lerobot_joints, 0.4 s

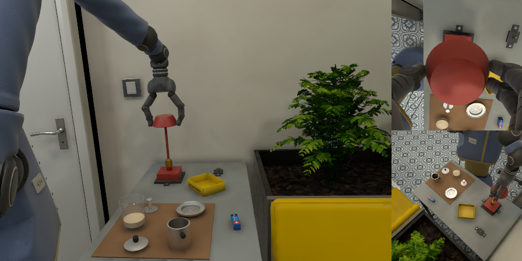R joints 167 -14 -145 104 6 56 -112, 595 200 1068, 1 0 -100, 91 -42 1, 91, tips 0 -57 177, 15 57 178, -15 57 178. Torso joints 459. Base. Camera 297 -928 1279, 35 91 -22, 93 -37 -6
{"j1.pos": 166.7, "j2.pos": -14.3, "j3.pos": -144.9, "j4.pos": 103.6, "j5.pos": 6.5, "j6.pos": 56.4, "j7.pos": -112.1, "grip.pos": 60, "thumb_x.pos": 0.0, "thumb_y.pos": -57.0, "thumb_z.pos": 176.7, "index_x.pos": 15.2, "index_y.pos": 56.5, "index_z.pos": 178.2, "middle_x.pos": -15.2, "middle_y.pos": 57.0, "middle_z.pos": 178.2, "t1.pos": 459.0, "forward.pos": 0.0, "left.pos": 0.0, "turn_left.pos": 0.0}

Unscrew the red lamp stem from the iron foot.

{"j1.pos": 164.8, "j2.pos": -11.8, "j3.pos": -141.5, "j4.pos": 103.8, "j5.pos": -0.8, "j6.pos": 56.0, "j7.pos": -130.8, "grip.pos": 65, "thumb_x.pos": 0.0, "thumb_y.pos": -62.1, "thumb_z.pos": 176.6, "index_x.pos": 15.2, "index_y.pos": 61.3, "index_z.pos": 178.1, "middle_x.pos": -15.2, "middle_y.pos": 61.7, "middle_z.pos": 178.0, "t1.pos": 459.3, "forward.pos": 0.0, "left.pos": 0.2, "turn_left.pos": 0.0}
